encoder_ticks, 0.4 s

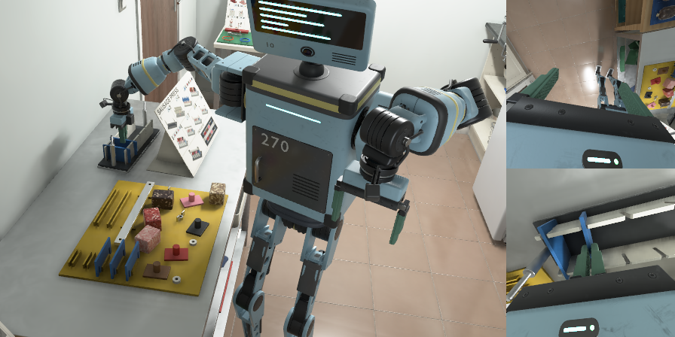R joints 94 123 -122 76 -78 57 20, -14 -767 84, 0 0 -100, -95 -32 0, 5. L joints -27 144 38 74 133 -93 18, 479 355 505, 0 0 -100, 0 -100 0, 110. Torso joints 518. Base. Camera 1300 545 1130, -74 -40 -54, -52 85 7
3117,3444,663,2908,1158,2700,2276,5,1741,3692,2479,2886,3567,994,2258,110,518,0,0,2048

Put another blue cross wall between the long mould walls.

3118,3444,661,2908,1158,2699,2271,20,1742,3691,2479,2886,3567,994,2258,110,518,0,0,2048
